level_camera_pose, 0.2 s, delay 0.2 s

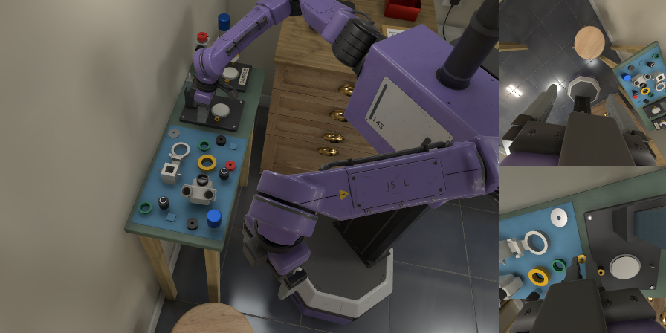R -93 947 820, -12 98 -12, 20 14 97, 14. L 69 607 216, 0 100 0, -53 0 85, 94. Camera 1012, 5 83 55, 100 -6 0
R477737455488598488520514597014 L517652304500600500447500585094

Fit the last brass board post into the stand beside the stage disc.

R486738476471595504519501598000
